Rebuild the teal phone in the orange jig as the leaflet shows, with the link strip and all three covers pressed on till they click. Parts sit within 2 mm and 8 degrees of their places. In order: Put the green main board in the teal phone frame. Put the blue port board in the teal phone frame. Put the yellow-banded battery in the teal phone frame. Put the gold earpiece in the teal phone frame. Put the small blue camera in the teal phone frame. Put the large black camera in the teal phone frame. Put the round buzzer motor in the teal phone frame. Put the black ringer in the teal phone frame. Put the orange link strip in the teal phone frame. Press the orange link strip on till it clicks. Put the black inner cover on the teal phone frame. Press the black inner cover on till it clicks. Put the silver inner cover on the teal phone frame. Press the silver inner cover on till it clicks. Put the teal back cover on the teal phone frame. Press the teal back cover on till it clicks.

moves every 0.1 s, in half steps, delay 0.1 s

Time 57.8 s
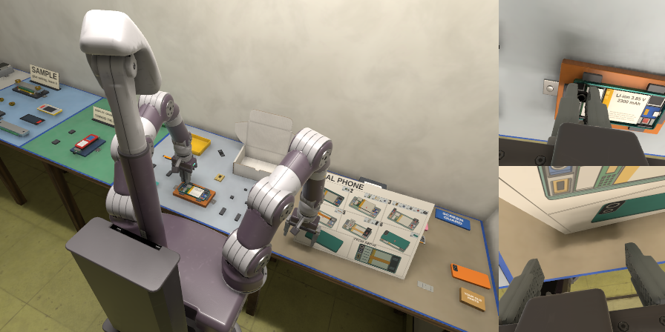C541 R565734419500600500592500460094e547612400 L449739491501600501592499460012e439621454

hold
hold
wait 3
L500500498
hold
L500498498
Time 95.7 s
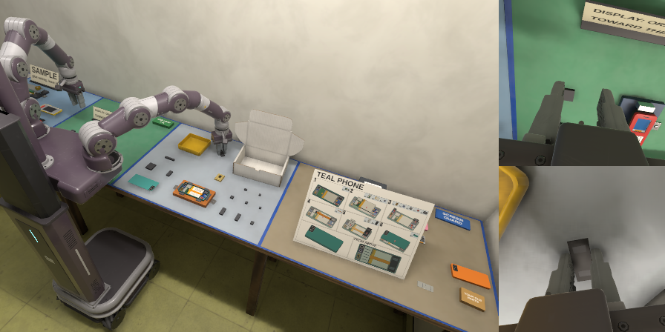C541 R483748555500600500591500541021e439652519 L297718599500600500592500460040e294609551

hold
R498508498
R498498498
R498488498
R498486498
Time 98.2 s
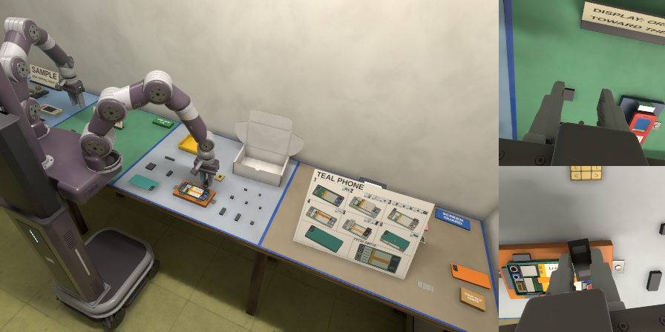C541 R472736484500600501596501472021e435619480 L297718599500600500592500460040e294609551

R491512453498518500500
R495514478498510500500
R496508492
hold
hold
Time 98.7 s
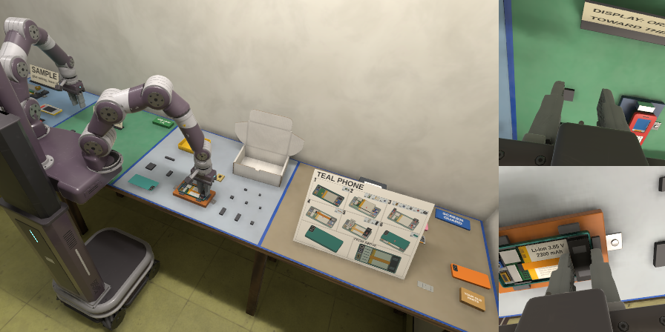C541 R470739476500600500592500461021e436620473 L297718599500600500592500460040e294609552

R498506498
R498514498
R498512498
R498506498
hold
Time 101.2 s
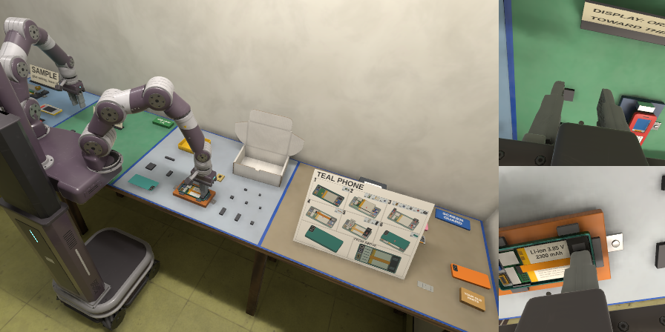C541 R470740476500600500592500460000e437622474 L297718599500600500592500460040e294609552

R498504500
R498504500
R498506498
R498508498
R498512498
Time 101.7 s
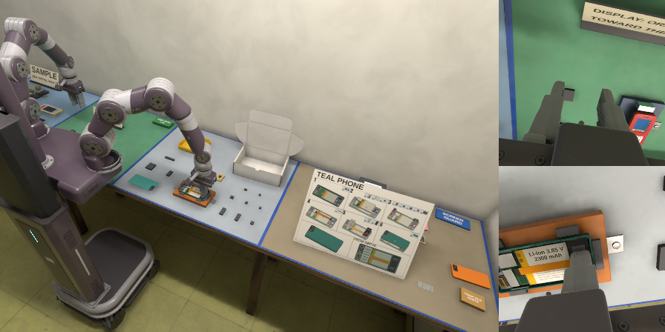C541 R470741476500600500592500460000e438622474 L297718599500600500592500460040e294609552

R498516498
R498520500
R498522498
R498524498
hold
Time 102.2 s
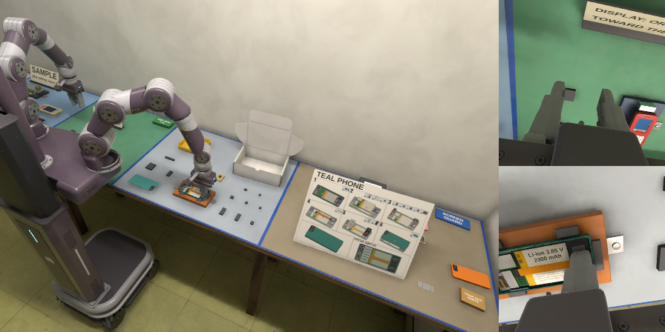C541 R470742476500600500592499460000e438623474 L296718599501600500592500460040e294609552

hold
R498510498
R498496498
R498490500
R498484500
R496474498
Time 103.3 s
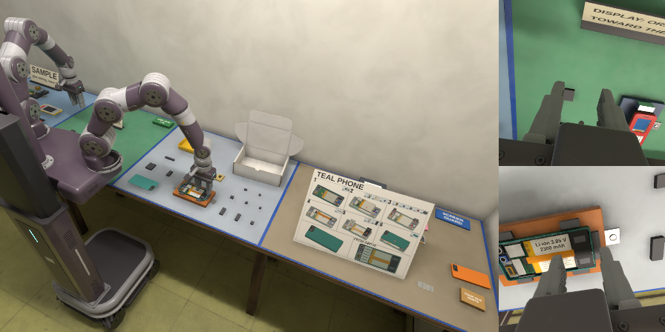C541 R470735476499600500592500460040e434618473 L297718599500600500592500460040e294609551

hold
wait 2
B500499500
B499496500
R498498498 B498491500
B497486500
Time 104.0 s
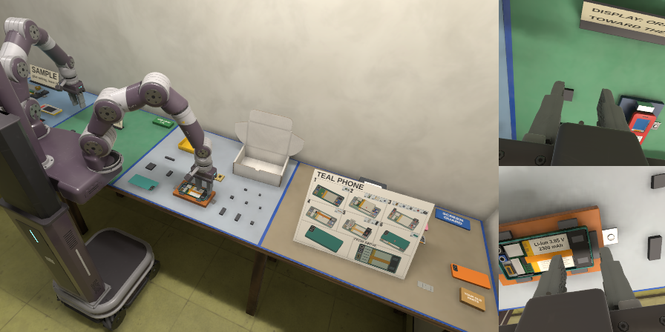C541 R471735475499600500592500460040e435618473 L298718598500600500592500460040e295609551

B496481500
B496476500
B495472499
B494468499
B493463500
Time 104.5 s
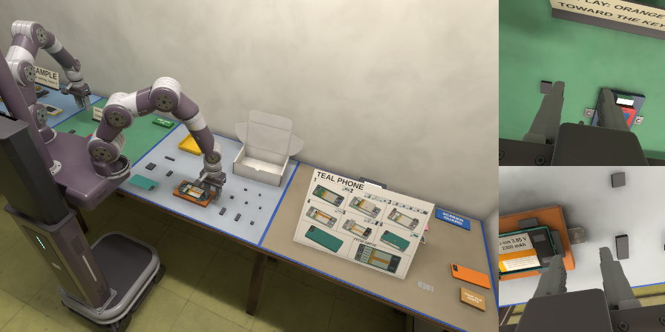C541 R482735468499600500592500460040e444618466 L309718591500600500592500460040e304609545

B492460500
B491456499
B490452499
B490448500
B490445500
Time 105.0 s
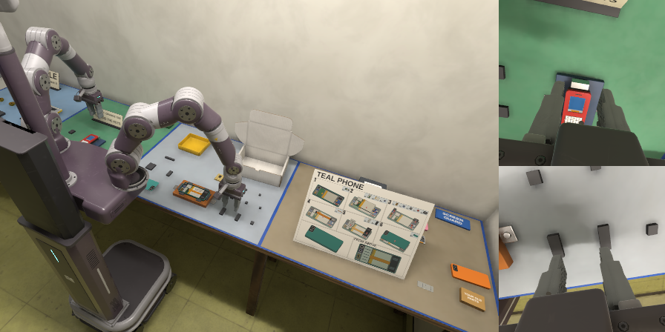C541 R502735453499600500592500460040e464618452 L329718577500600500592500460040e324609531

B489443499
B488440499
B488437499
B487434499
B487433500
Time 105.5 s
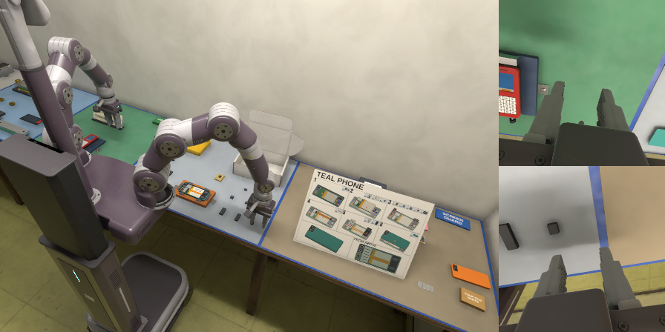C541 R530735433499600500592500460040e491618433 L358718557500600500592500460040e352609512

B487432500
B486431499
B486429499
B486429499
B486429499
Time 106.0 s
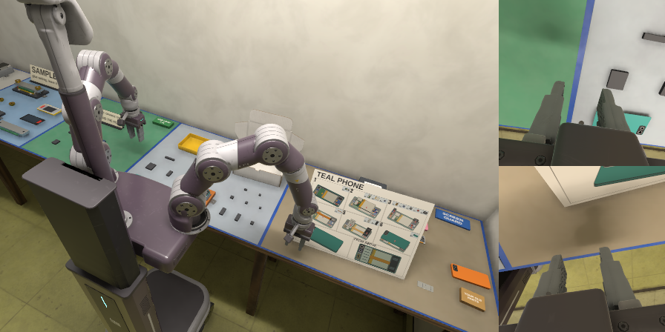C541 R563735410499600500591500460040e524618410 L391718534500600500591500460040e384609489

B486428499
B486429499
B486429499
B487431500
B487432500
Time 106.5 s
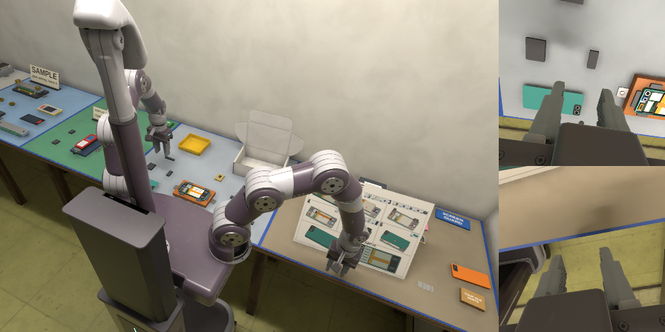C541 R596735386499600500591501459040e557618386 L425718511500600500591500459040e418609466

B487433499
B487435499
B488438499
B488440499
B489443500
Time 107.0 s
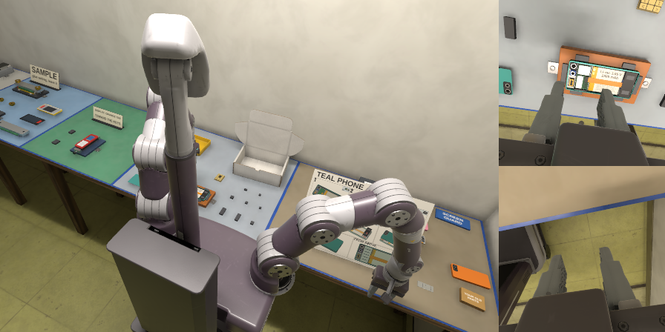C541 R626735364499600500591501459040e587618364 L455718489500600500591500459040e448609444

B489446500
B490449499
B491452499
B492456500
B492460500
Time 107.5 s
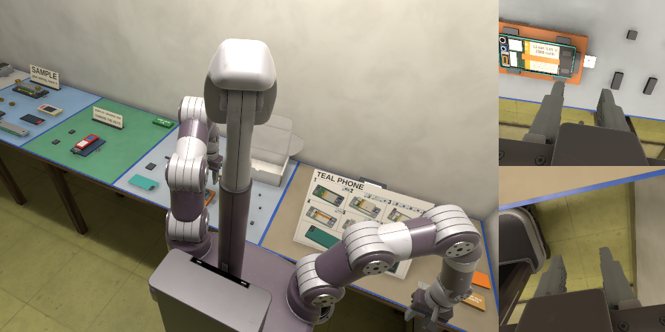C541 R650735346499600500591501459040e612618346 L479718472500600500591500459040e473609427

B493464500
B494469499
B494473499
B495478500
B497482500
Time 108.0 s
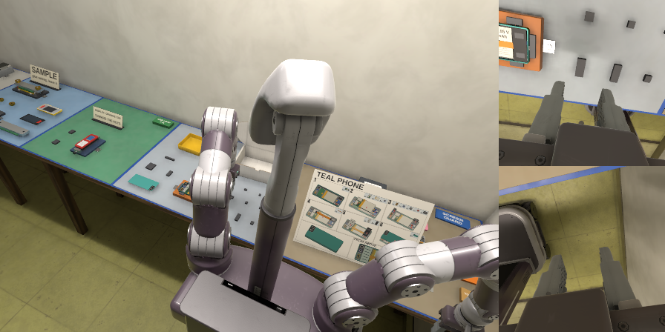C541 R665735335499600500591501459040e628618335 L494718462500600500591500459040e489609415

B498487500
B498491500
hold
hold
hold
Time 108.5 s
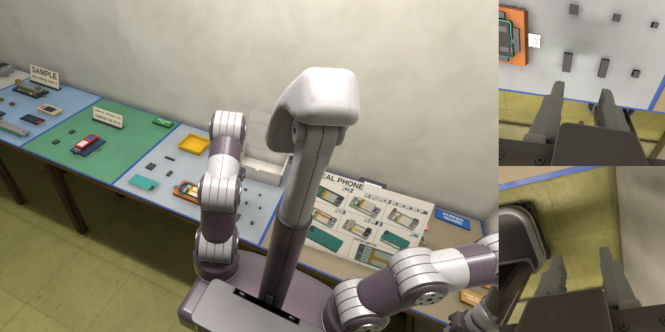C541 R669735332499600500591501459040e633618331 L499718458500600500591500459040e494609411

hold
hold
hold
hold
hold
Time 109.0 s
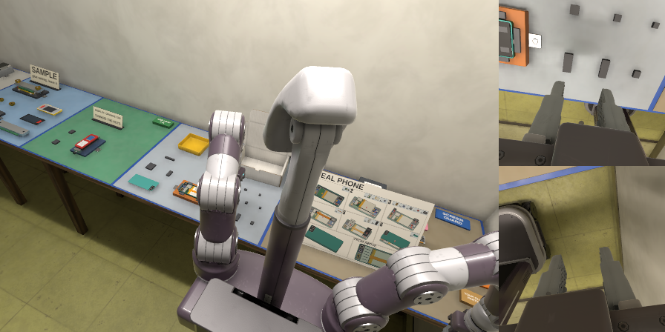C541 R669735332499600500591501459040e633618331 L498718459500600500591500459040e494609411

R500498510500492500500
R503498522500480500500
R507498540500462500500
R510498558500446500500
R515498583500432500500
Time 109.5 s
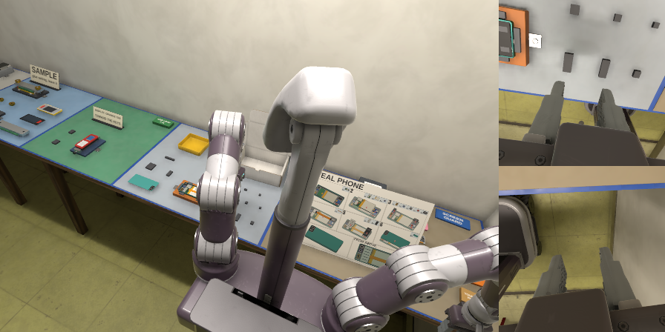C541 R670735339499600499598501479040e634619334 L498718459500600500591500459040e494609411

R518498601502422500504
R520498607502420500500
R518500609502420500500
R518502607502418498500
R518508599502420498500
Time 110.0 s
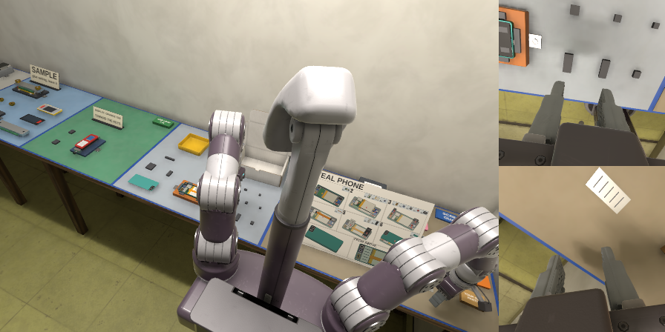C541 R676736368499600499586502552044e635623350 L498718459500600500591500459040e494609411

R515520577504428500500
R508532550504440500503
R505528526502456498500
R502520508502474498500
R498510500502488498500
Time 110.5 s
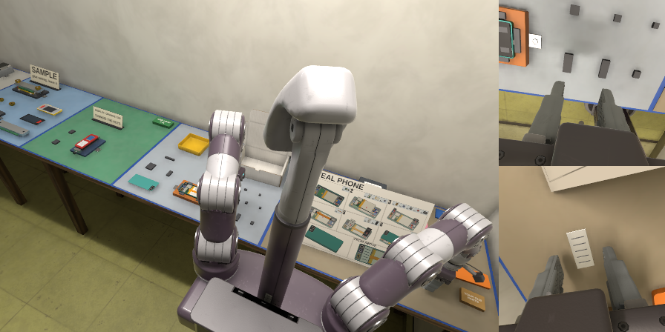C541 R679742383499600499544501590047e637633361 L498718459500600500591500459040e494609411

R498500498
hold
hold
R498508498500500500481
R498516496
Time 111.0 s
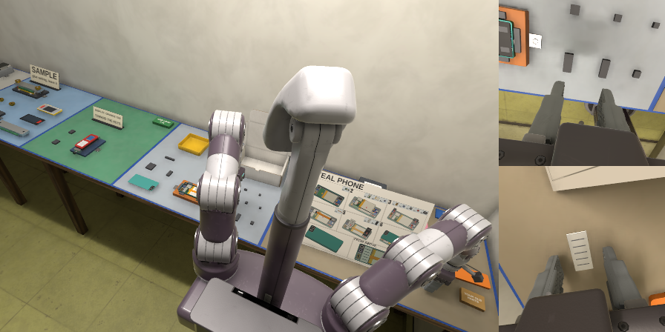C541 R679743383500600500542500591042e638634361 L498718459500600500591500459040e494609411

R498520496
R498520498
R498514500
R498506500
hold
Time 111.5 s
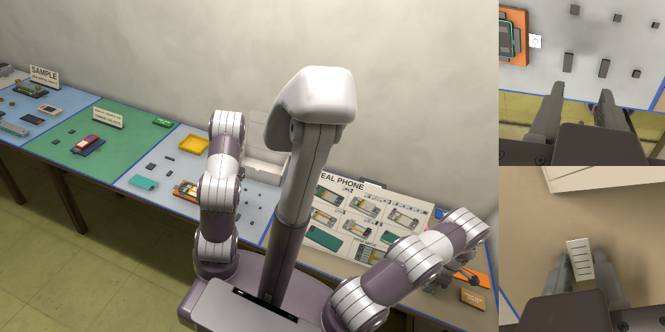C541 R679748383500600500542500591028e639637362 L498718459500600500591500459040e494609411

R498500498
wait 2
R498500498500500500497
hold
R498500498500500500497
hold
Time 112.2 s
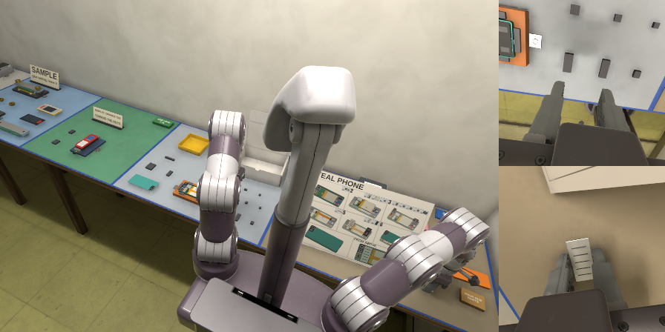C541 R678748383500600500541500591023e639637362 L498718459500600500591500459040e494609411

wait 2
R498504500
R498508500500500500496
R498508498500500500509
hold
R498498498
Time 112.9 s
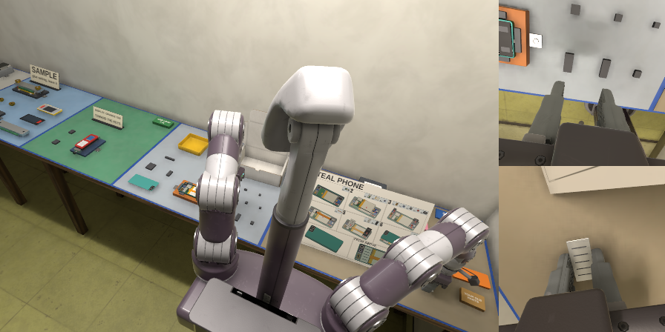C541 R678748383500600500541500591023e639638362 L498718459500600500591500459040e494609411

R498488498
R500486498
hold
hold
hold
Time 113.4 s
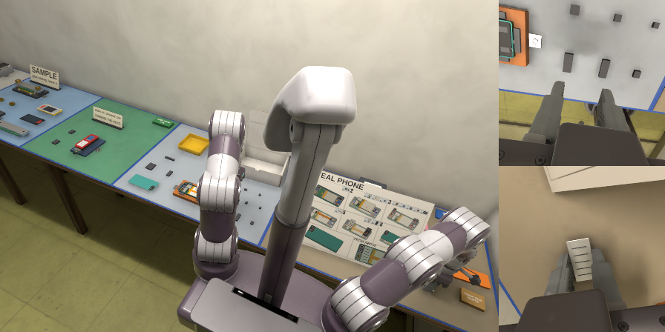C541 R678747383500600500542500591023e639636361 L498718459500600500591500459040e494609411

hold
R498488500
R496476498
R488458498
R472448495
R438456490
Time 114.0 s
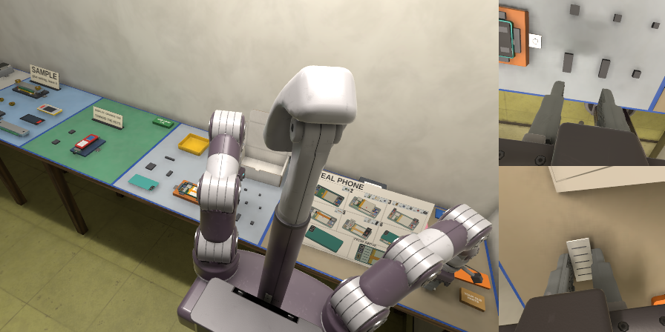C541 R678742383500600500542500591023e637632361 L498718459500600500591500459040e494609411

R408472487
R392484490
R386492496
R390496504
R396496510
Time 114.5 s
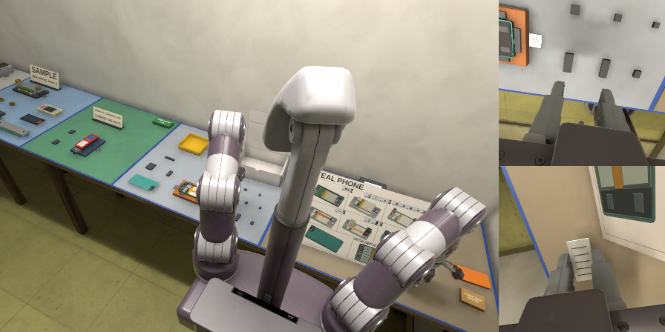C541 R654735381501600500542500591023e623618360 L498718459500600500591500459040e494609411

R411496513
R433496514
R456496508
R474498505
R488500502
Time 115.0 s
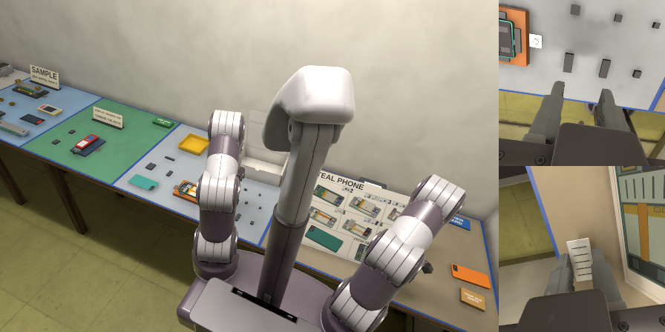C541 R633734384500600499541500591023e612613363 L498718459500600500591500459040e494609411

hold
hold
hold
B500501500
B500505500
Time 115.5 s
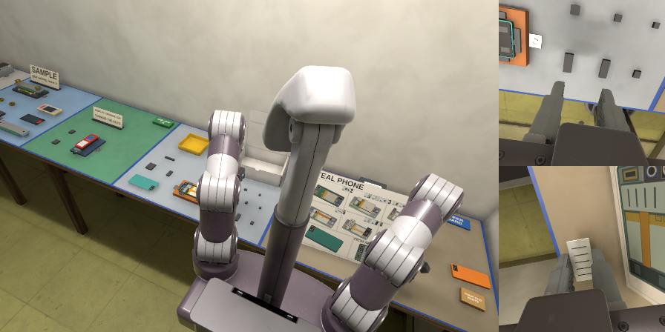C541 R631734384500600500541500591023e611613364 L498718459500600500591500459040e494609411

B500511500
B500518500
B499524500
B499529500
B500534501
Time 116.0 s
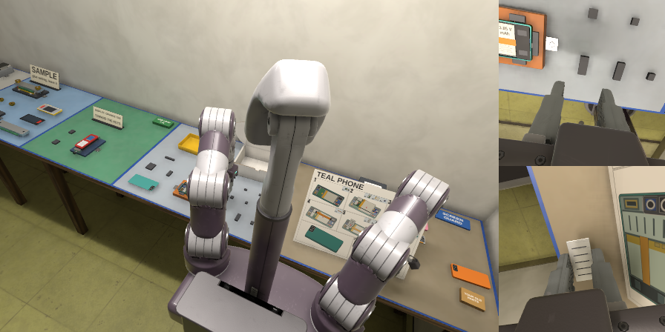C541 R623734388500600500541501591023e605613367 L490718462500600500591500459040e487609414

B500539501
B499543500
B499548500
B499553501
B499557501
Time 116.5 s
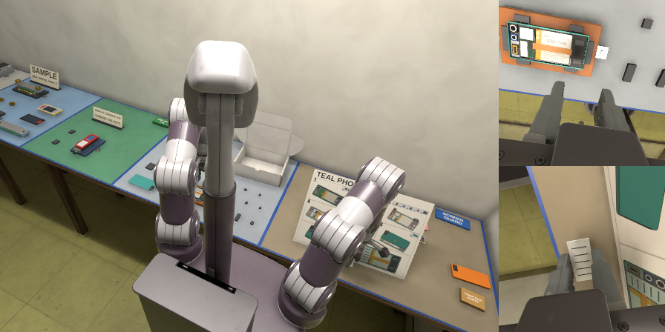C541 R601734398500600500541500591023e584613376 L468718472500600500591500459040e467609423

B499560501
B499563501
B499565500
B499567500
B499569501
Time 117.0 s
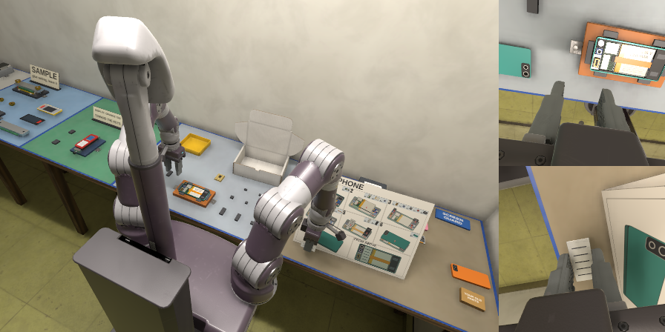C541 R569734412500600500541500591023e553613390 L436718486500600500591500459040e435609437

B499571501
B499572501
B499572501
B499572501
B499571501
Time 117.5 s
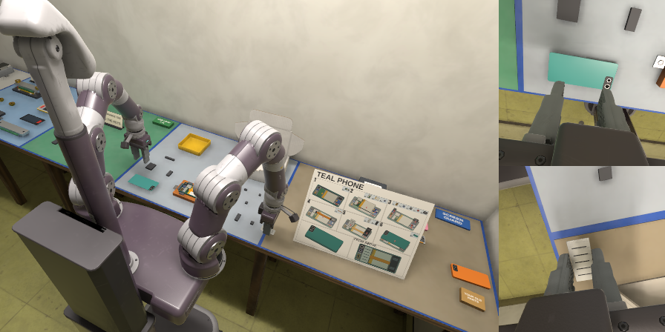C541 R532734429500600500541500591023e516613406 L398718502500600500591500459040e399609453

B498570501
B498568500
B499566500
B499563501
B499560501
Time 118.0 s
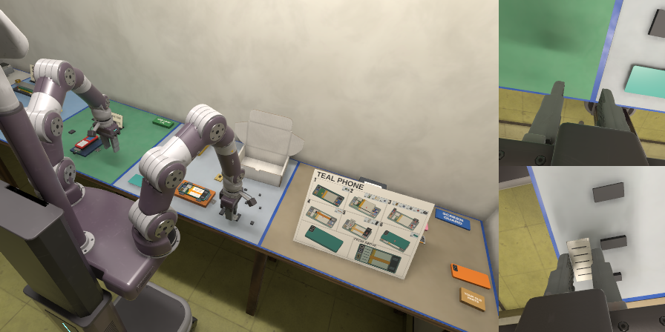C541 R497734444500600500541500591023e480613421 L363718517500600500591500460040e363609468

B500557501
B500553500
B499549500
B499544501
B499540501
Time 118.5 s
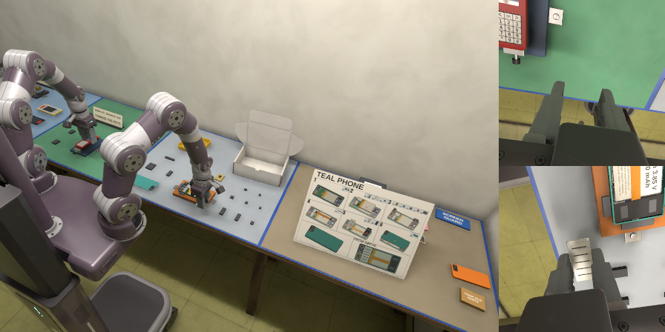C541 R469734456500600499540501592023e452613434 L335718529500600500592500460040e334609480

B499535500
B500529500
B500523500
B500518500
B499513500
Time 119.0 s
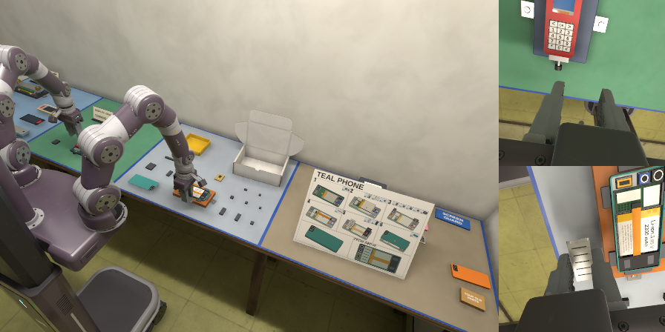C541 R454734463500600499540501592023e435613441 L319718535500600500592500460040e317609487

B500507500
hold
hold
hold
hold
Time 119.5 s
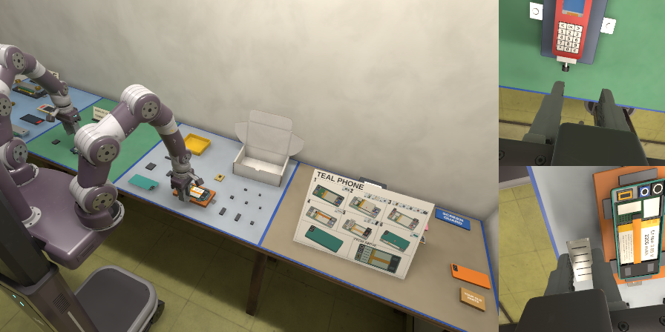C541 R452734464500600500540500592023e432613443 L317718536500600500592500460040e314609489

hold
R498498502500508500500
R500500508500520500500
R499500516500538500500
R499500524500554500500
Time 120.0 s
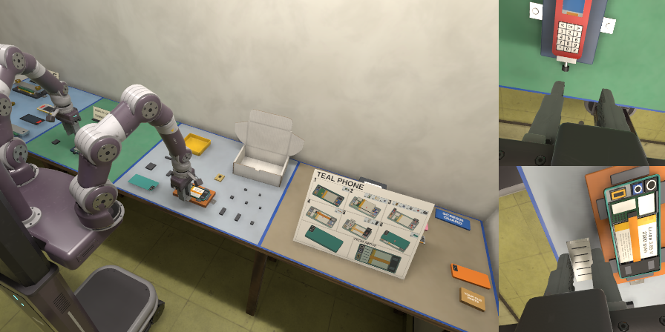C541 R451734465500600499550501586023e432613443 L317718536500600500592500460040e314609489

R498500534502568500500
R498500540502576500500
R498502542500580500500
R500504544500580500500
R500504542502580500500
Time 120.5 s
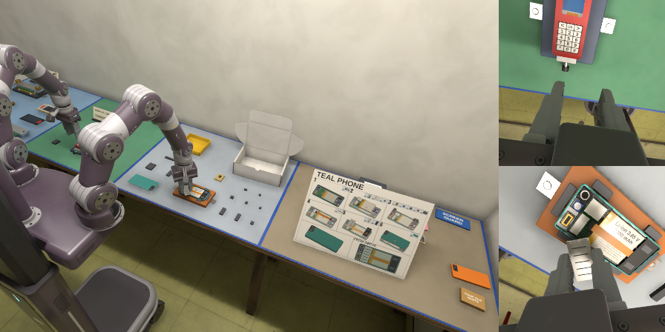C541 R451735476500600499594500534023e431616449 L317718536500600500592500460040e314609489

R498506540502580500500
R498510532502572500500
R499510522502560500500
R499508510500544500500
R500506502500526500500
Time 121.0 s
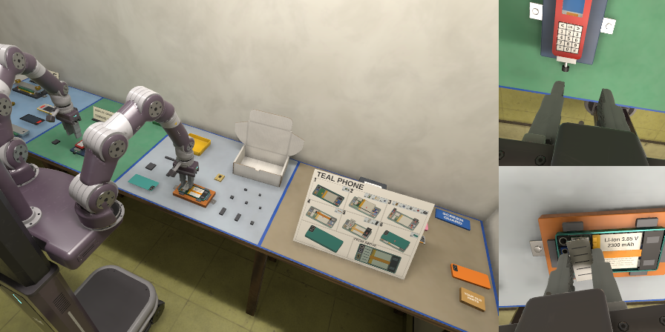C541 R451738485500600500595500469023e431620454 L317718536500600500592500460040e314609489

R498504498500512500500
hold
hold
R498506494
R496514492
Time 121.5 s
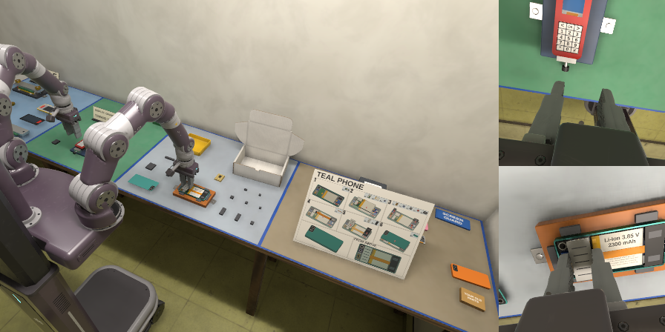C541 R451739485500600499592500461023e431621455 L317718536500600500592500460040e314609489

R496512494502502500500
R498506496
hold
hold
hold
R498500500500500500510
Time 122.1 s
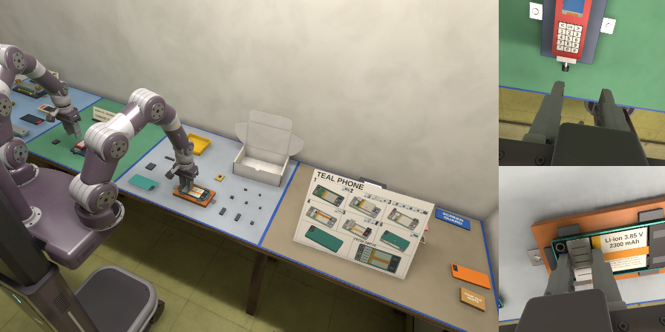C541 R450741484500600500592500460023e432623456 L317718536500600500592500460040e314609489

R498500498500500500504
R500498498
hold
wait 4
R500494498
R500490498500500500497
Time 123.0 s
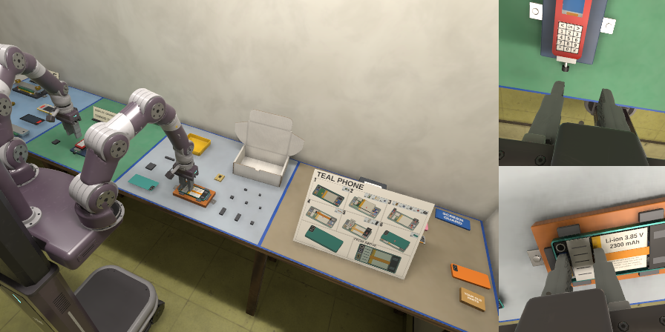C541 R450741484500600500592500460027e432623456 L317718536500600500592500460040e314609489

hold
R498496498
R498496500500500500475
R500498500
hold
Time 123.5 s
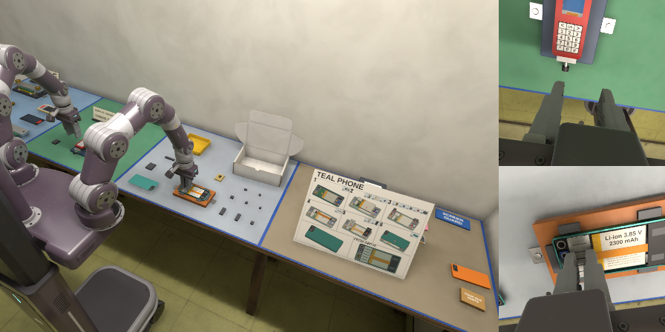C541 R450740484500600500592500460000e431622455 L317718536500600500592500460040e314609489

hold
hold
R500500498
R500502498
R500502498
R500504498
